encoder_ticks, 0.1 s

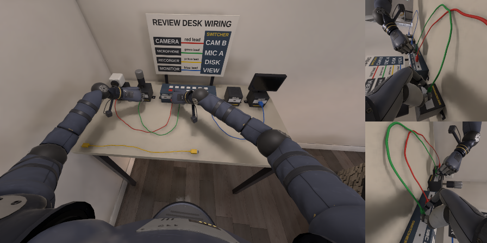R joints 59 8 -68 67 50 -36 -52, 680 89 905, 70 2 -72, -2 100 0, 0, tips 14 36 124, 16 57 126, 6 45 63, -10 43 56, -22 41 51. L joints 38 43 -28 73 88 -54 -106, 672 318 905, 69 3 -72, -4 100 0, 0, tips 14 -36 125, 16 -57 126, 7 -45 63, -10 -43 56, -22 -41 51. Torso joints 724. Camera 125 9 1428, 61 7 -79, 11 -99 0
2715,2143,1270,2815,2613,1633,1462,0,14,36,124,16,57,126,6,45,63,-10,43,56,-22,41,51,2475,2537,1729,2879,3050,1430,841,0,14,-36,125,16,-57,126,7,-45,63,-10,-43,56,-22,-41,51,724

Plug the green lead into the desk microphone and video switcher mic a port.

2719,2139,1269,2801,2625,1638,1449,0,16,48,121,18,45,122,6,45,63,-10,43,56,-22,42,51,2482,2532,1727,2870,3048,1429,838,0,16,-47,121,18,-47,122,7,-45,63,-10,-43,57,-21,-41,51,724
